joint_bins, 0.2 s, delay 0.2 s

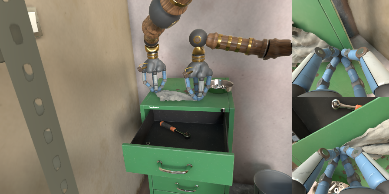R joints 15 31 -61 87 27 -101 69, 628 19 872, 1 0 -100, 93 -37 1, 0, tips 0 -9 180, 11 -1 181, 1 8 182, -11 0 180. L joints 7 63 -73 29 62 -74 -90, 866 139 869, 0 0 -100, 37 93 0, 13, tips 0 17 179, 17 -1 179, 0 -16 179, -17 0 179. Torso joints 502. Camera -195 620 1297, 86 -34 -38, -40 -91 -10

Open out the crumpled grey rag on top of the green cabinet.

128 128 128 128 128 128 128 0 128 128 128 128 128 128 128 128 128 128 128 128 131 128 129 133 126 125 144 18 128 128 128 128 128 128 128 128 128 128 128 128 128
